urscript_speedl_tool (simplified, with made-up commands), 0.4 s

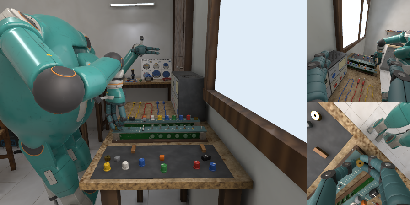R -142 257 658, 0 100 0, -71 0 70, 6, tips 0 -12 145, 12 11 146, -12 11 147. L -47 -25 1103, 28 7 -96, -96 -4 -28, 126, tips 0 75 145, 12 -74 147, -12 -74 147. Base. Camera 314, 0 25 97, 100 2 0

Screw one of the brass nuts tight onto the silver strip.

right: speedl(in_tool([0.003, 0.001, 0.000, 0.00, 0.00, 1.13]), a=5)
right: rq_move(255)
right: set_thumb([0.000, 0.000, 0.000])
right: set_index([0.000, 0.000, 0.000])
right: set_middle([0.000, 0.000, 0.000])
left: speedl(in_tool([0.000, 0.000, 0.000, 0.00, 0.00, 0.00]), a=5)
left: rq_move(0)
left: set_thumb([0.000, 0.000, 0.000])
left: set_index([0.000, 0.000, 0.000])
left: set_middle([0.000, 0.000, 0.000])
set_base([0.000, 0.000, 0.000])
